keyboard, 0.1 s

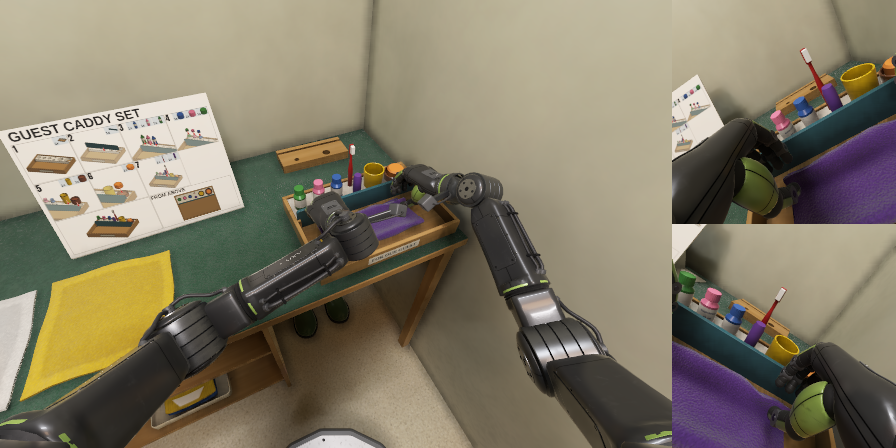R 163 526 562, -28 92 28, -41 -37 84, 24, tips 15 27 124, 21 67 126, 4 67 125, -13 67 122, -27 69 110. L -7 528 482, -4 93 37, 42 35 -84, 24, tips 15 -27 124, 21 -66 125, 4 -66 125, -12 -66 122, -27 -69 109. Base. Head 0 48. Camera 601, 0 75 67, 100 0 0

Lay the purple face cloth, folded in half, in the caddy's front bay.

R> d2 r9 s4 k1 l1 L> d2 r9 s4 k1
